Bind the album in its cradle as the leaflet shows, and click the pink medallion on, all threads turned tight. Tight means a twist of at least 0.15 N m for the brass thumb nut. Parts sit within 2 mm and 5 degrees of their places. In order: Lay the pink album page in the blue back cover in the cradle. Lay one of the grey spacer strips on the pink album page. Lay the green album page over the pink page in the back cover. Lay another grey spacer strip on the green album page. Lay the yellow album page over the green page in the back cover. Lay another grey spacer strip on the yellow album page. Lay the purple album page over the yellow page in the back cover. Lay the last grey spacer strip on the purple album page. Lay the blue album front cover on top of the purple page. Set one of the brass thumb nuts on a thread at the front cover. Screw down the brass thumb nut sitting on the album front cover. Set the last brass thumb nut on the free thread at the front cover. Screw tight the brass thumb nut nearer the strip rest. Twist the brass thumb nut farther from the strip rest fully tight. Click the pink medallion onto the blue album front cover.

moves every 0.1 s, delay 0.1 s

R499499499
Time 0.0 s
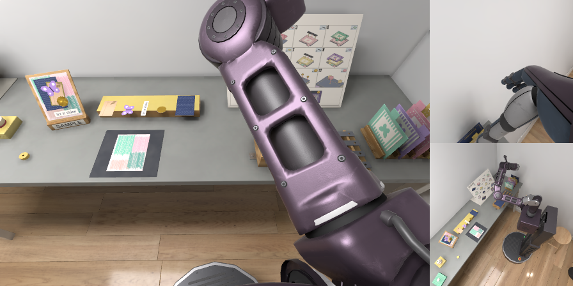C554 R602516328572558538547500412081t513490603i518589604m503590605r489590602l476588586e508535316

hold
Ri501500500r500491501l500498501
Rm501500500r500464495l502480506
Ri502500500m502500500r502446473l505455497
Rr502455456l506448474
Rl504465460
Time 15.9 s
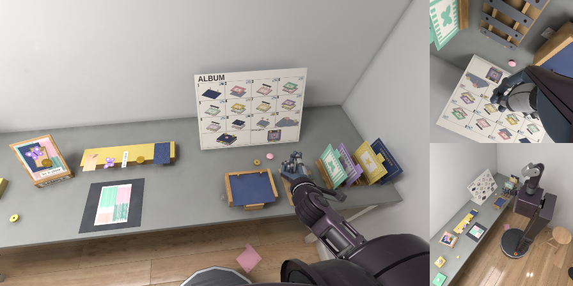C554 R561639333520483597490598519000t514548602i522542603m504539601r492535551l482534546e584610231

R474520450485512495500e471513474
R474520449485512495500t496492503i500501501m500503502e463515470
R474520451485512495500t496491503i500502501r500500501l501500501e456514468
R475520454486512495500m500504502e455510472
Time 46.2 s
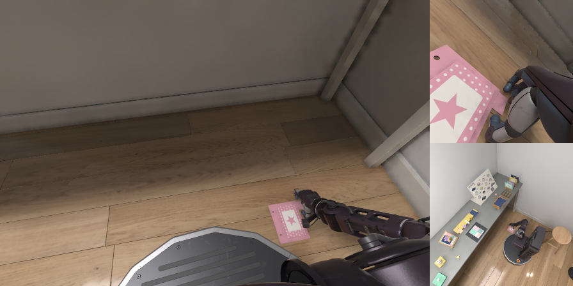C554 R579693318500600500484500599027t513512591i513567592m505536562r492534555l482533550e599594263

Rt500505499i500496499m500500498r500500498l500500498
Rt501505498i501497498m500500497
Ri501495498r500500497l501500498
Rt501500500i500496501m500500502r500500501l500500501
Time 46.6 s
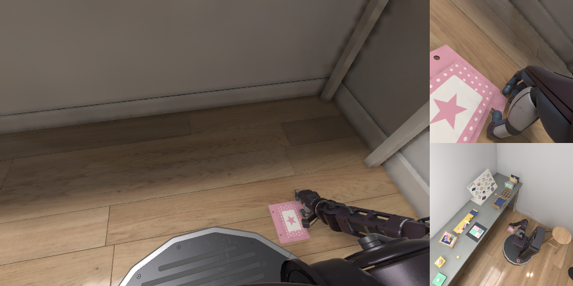C554 R579693318500600500484500599017t513519590i514561591m505537561r492534554l482533549e599594263

Rt500501501i500497502r500500502
hold
Rt500503501i500498501
Rt500501499i500498499
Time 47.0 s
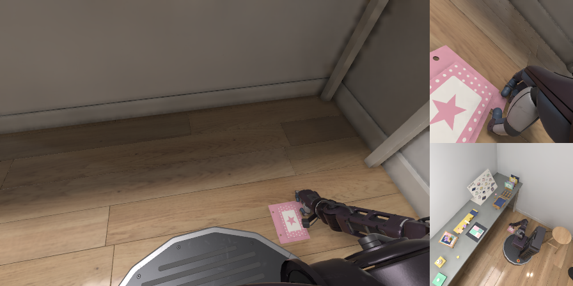C554 R579693318500600500484500599012t514522590i514556591m505536562r492534555l482533550e599593263

Rt501503498i501495498m500500498r500500498l501500499
Rt500505498i501494498m500500497l501500498
Rr500500497
Rt500499501i499503501m500500502r500500502l500500501
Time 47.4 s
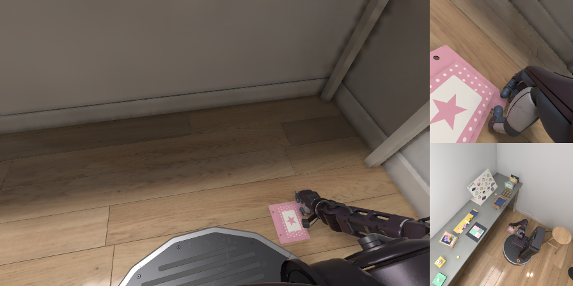C554 R579693318500600500484500599006t515525589i515552590m505536561r492534554l482533549e599593262

Ri499505502m500500502r500500502
hold
Rm500500501
hold
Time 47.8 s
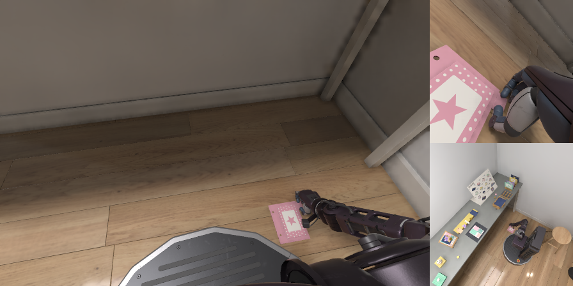C554 R579693318500600500484500599008t515525590i515554591m505536562r492534555l482533550e599593263

R500499500
R500496500
R500495498500502500500
R501496496500506500500
R503498491500512500500e503496500
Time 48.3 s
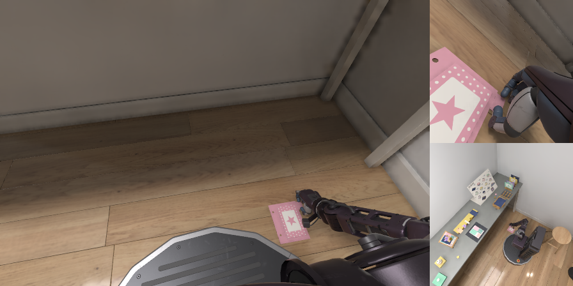C554 R579692317500600500486500599009t515524590i514555592m505536562r492534555l482533550e600592263

R504499488500517500500e503497498
R505499487500520500500e502499495
R504500486499520500500
R504500486500520499500
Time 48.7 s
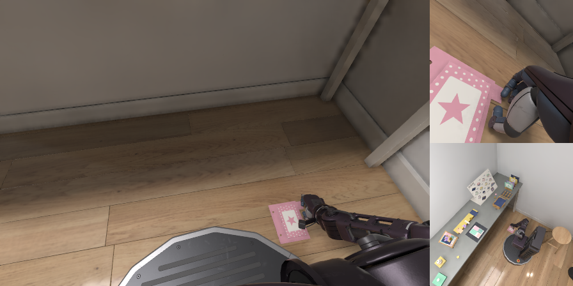C554 R581691312500600500510500599009t515524590i514555592m505536562r492534555l482533550e601591261

R504500486500520499500
R505499486500520500500
R505499486500521500500
R505500486500521500500
